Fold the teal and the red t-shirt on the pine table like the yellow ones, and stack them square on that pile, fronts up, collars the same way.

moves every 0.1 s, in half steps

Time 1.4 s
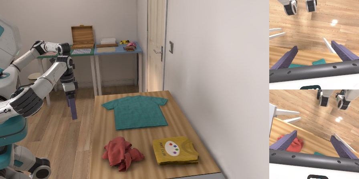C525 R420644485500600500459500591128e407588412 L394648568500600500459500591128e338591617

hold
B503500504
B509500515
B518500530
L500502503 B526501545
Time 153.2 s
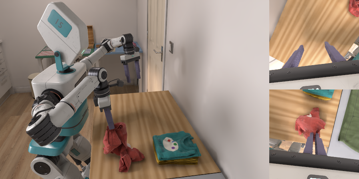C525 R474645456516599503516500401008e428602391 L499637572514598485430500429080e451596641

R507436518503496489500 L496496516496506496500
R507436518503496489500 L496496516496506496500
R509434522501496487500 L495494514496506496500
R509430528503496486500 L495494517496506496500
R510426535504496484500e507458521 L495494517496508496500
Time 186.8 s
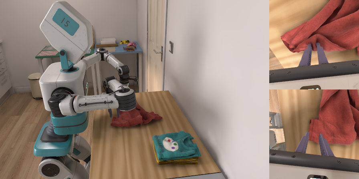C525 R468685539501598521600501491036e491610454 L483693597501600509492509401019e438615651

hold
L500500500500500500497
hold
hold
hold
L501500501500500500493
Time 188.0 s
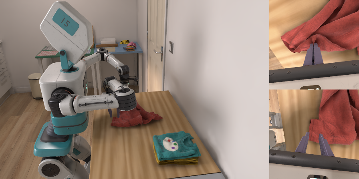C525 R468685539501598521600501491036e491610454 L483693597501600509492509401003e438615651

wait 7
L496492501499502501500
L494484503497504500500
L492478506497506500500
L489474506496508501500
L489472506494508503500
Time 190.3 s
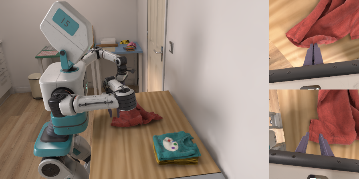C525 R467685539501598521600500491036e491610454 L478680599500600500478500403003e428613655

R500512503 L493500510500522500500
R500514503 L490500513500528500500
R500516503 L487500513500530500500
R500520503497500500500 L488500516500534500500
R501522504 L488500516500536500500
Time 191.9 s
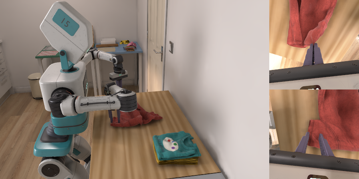C525 R468697541502598517600500491036e492615460 L471680608500600500420500440003e416616659

R500500500500500500496
R500500500500500500509
hold
hold
hold
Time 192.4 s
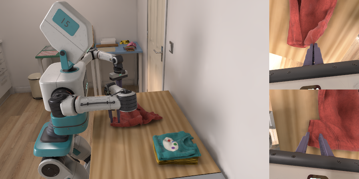C525 R468697541502598517600500491035e492615460 L471680608500600500420500440003e416616659

R500502500
R500504500
R501504501
R500504503
R499504501
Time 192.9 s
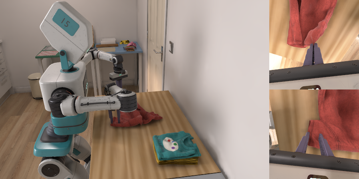C525 R468698541502598517600500492035e492616460 L471680608500600500420500440003e416616659

R500504500
R500504500
R500504500500500500496
R503502500
R503504500500500500493
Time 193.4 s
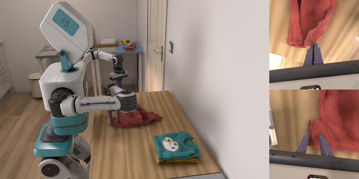C525 R468698541502598517600500492036e492616460 L471680608500600500420500440003e416615659

R504504501
R506504500500500500490
hold
R504504499499500499496
R506504500
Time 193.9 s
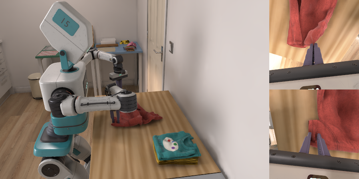C525 R469698541502599517600500492022e492616460 L471680608500600500420500440003e416616659

R506504500500500500497
R507504498
R507504498500500500496
hold
R504506499500500500492
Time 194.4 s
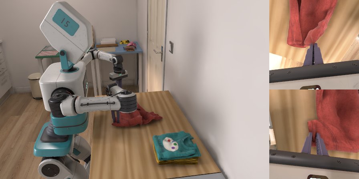C525 R470698541501598517600500492007e492616460 L471680608500600500420500440003e416616659

R504506499500502500492
R501504499
R501504499499500499500
R500506500
hold
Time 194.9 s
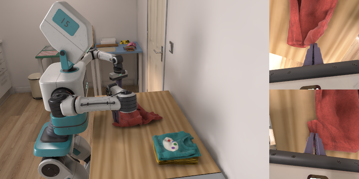C525 R470698541502599517600500492006e492616460 L471680608500600500420500440003e416616659

R501504499
hold
hold
hold
R501506499
hold
hold
hold
R501504499
hold
hold
R500506500
hold
hold
R501504499
hold
hold
hold
R500506500
hold
hold
R501504499
hold
hold
R500506500
hold
hold
R501504499
hold
hold
R500506500
hold
hold
hold
hold
R501504499
hold
hold
R500506500
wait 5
R501504499
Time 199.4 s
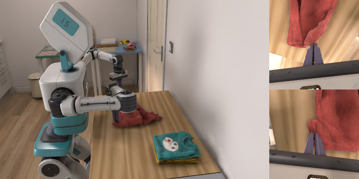C525 R470698541502599517600500492006e492616460 L471680608500600500420500440003e416616659

hold
R500506500
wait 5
R504490499497498500500 L500498500501506499500
R507476496496498499500 L501494501500514497500
R510464496496496499495 L503490500500516497500
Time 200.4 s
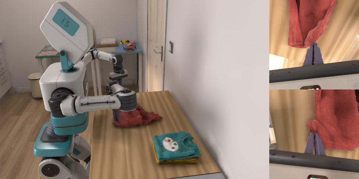C525 R471695541502599515600499493005e492614460 L471679609501600500416501445003e415616659

R510460496493496499500 L503488500501516499500
R511458494491496497500 L504488499501518499500
R511456494491496497500 L504488499501518499500
R513452496493496499500 L506484500500518497500
R514452497491496497500 L508480500501518496500
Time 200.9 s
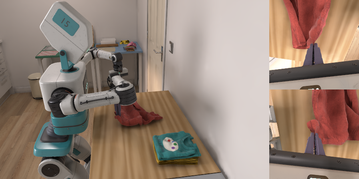C525 R474683539503600508600497497003e491607461 L472675608504600501409504459003e416615659

R515450496493496496500 L510478498501518496500
R518446495493496496500 L510478498501518496500e503484497
R520444494491496494500 L511476500501514496500e503486497
R521442495493496493500 L513472498503512494500
R521440495493494493500 L513470498503512494500
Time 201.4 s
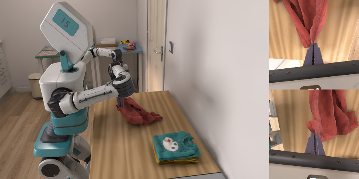C525 R479667538508600501600492501003e489598463 L475668608508600502404509473003e417612659

R524438495493494493500 L516466498501510493500
R527436495494496492500 L518462498501508493500
R530432495493496490500 L523456497503508491500
R532428495494494489500 L528450497503508491500
R534426497494492489500 L530444498501508490500
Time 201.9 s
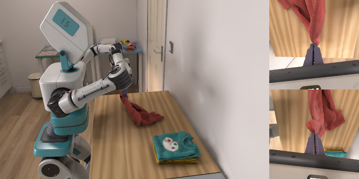C525 R487649536516599496598484507003e485589465 L482656607516599503403516481003e419609657

R538426495494494486500 L531440497503508489500
R538426495496494485500e476454505 L535436498504506487500
R540426497496494485500e466442503 L538436498503506489500
R541426498496494485500e465446505 L540436497501506487500
R541428498496494485500e468456505 L540436497501504487500
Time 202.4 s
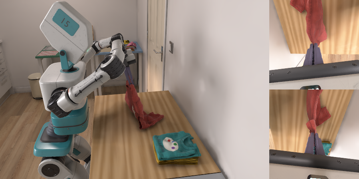C525 R498628535529595493595472514003e478576466 L491639606527596503405527487003e424603655

R541432498496496485500e465456502 L540436497501502487500
R541434498498496484500e468462505 L538440498503502489500
R540436499500496486500e476474505 L537444499503502489500
R540440499500498486500 L537448499503500489500
R540444499497498486500 L534450499503500489500e511474486
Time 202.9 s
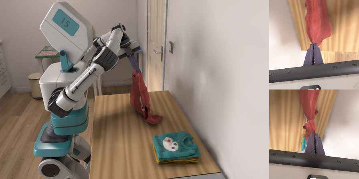C525 R509611535542591492590460517003e471568467 L502623606536593505408537489003e430596650

R538446498497498486500e475474512 L534452499501500490500
R537446499498498487500e470472510 L535452501501500490500
R537448499500498486500 L534454499501500490500
R538450501500498486500 L534456499503500489500
R538454501498498487500 L534458499501500490500
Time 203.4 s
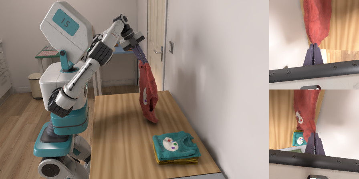C525 R519597535552585491585450520003e466563471 L511611605544589506411545489003e434590646

R535456501500498489500 L533458501501500490500
R535458501500498489500 L533460501501500490500
R534458499500498489500 L531462499501500490500
R531462502500498489500 L530464501501500493500
R531464502500498489500 L528466502501500493500
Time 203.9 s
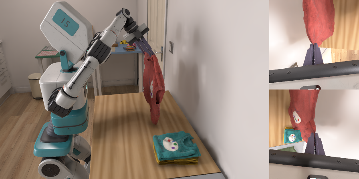C525 R528586535560580492579443521003e464562475 L519600606551586506415551489003e437586641

R530468501498498490500 L530468501501500493500
R530470501500498492500 L527470501501500493500
R530472501501498490500 L525472500501500493500
R527474501501498490500 L524472501501500493500
R524476501500498492500 L523474502501500493500
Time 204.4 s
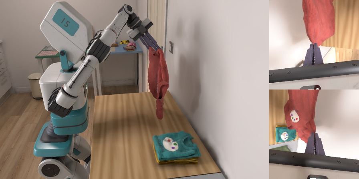C525 R536578535566575493574436523003e463562478 L526592606556583507418556490003e441582637

R521480501498500493500 L521478501500500494500
R513488501500500494500 L513488501
R504496501
L500498500501500499500
hold
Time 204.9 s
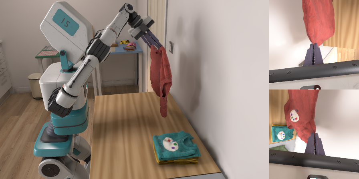C525 R538576535569572493572434523003e462562480 L529590606557582507419558490003e442581635

hold
R518500504503500497500 L518502504500500494500
R537500508504498493500 L537502508501500490500
R544504512504498490500 L543504511503500489500
R541502509505498489500 L543504511503500489500
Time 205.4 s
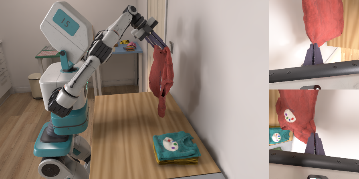C525 R545576537572569496568430522003e464564481 L536590607562578508423563491003e443582635

R538502509505498489500 L540504511501500487500
R538504506506498491500 L540504508500500489500
R536506509504498493500 L537506508501500490500
R534506508504498493500 L534508508503500491500
R528508508504498493500 L528510508501500493500e503504500
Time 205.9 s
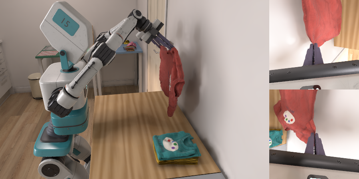C525 R555578539577564500563425520003e467566481 L546592610569572509429570491003e445585635

R526510505503498494500 L527512507500500494500
R521510504503500494500 L521510507500500494500
R517512505503500497500 L517514505501500496500
R510514504 L510516504
R504514501 L504518501
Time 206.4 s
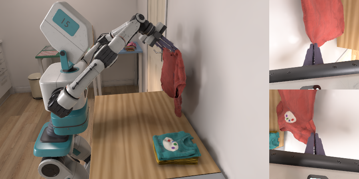C525 R560581540579562501560423519003e470569480 L551596611571569509431572492003e446587635

R497520500501500501500 L497524500500500503500
R490530499501500504500 L490530499500500506500
R484540496499502507500 L483538497497500509500
R479546496497502511500 L479544496497500511500
R473546496499502513500 L475548498497500514500
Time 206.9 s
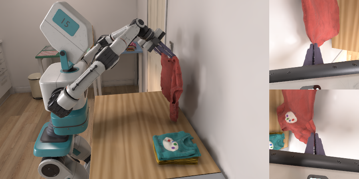C525 R556591539575566500565426518003e471570476 L547606610566575508426567491003e445590638

R470546496499502513500 L470548496497500517500
R467544496497502514500 L469544495499500516500
R466542495497502514500e501498493 L466542495499500516500
R462540494497502517500e500496492 L460540495496500516500
R456538494497502517500 L457538495496500516500
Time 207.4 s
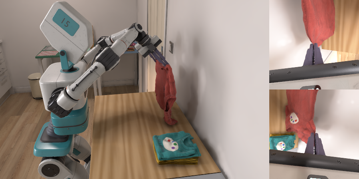C525 R546603538565576498575436518003e472570473 L538618609555583507417555489003e443593641

R453538494497502517500 L453538494497500517500
R452540492497502517500 L452540492499500518500
R450538494497504520500 L452540492497500517500
R450538494497502520500 L452540492497500517500
R452540495497502520500 L452540495497500517500
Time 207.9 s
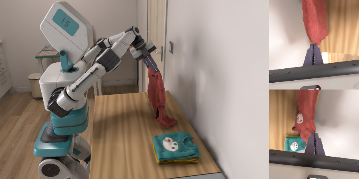C525 R533613536552585495585450518003e473570471 L524628608541591505410542489003e441596644

R455542492496504518500 L453540494497500517500
R455542492497504517500 L453540494497500517500
R456538494499502516500 L457538495499500516500e489506509
R473522496500502511500 L473524496
L491508497
